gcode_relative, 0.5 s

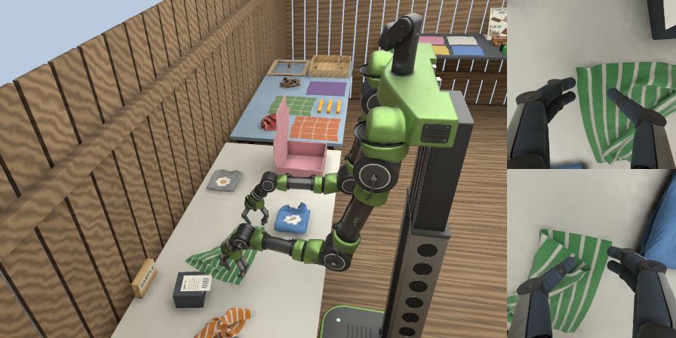R 562 -164 54, 0 0 -100, -96 -29 0, 46, tips 0 -32 146, 12 31 147, -12 30 147. L 579 136 54, 0 0 -100, 95 -31 0, 46, tips 0 32 145, 12 -31 147, -12 -31 147. Base. Camera 152 1161 1299, 24 -79 -56, -97 -24 -7

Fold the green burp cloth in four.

T1 G91 G1 X0.4 Y0.0 Z-31.1 A0.0 B0.0 C0.0 S45.6
T2 G91 G1 X3.1 Y0.9 Z-31.2 A0.0 B0.0 C0.0 S46.3
